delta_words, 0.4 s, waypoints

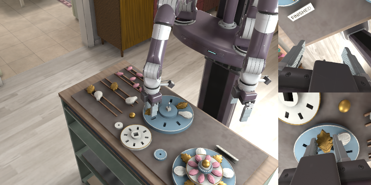R 53 885 889, 0 100 1, -48 -1 88, 40. L 404 794 802, 0 100 0, -12 0 99, 94. Base. Camera 1834, 0 66 75, 100 0 0

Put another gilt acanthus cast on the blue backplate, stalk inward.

R right 14 down 8 near 7 ccw 1 close 5 L right 0 B500500500
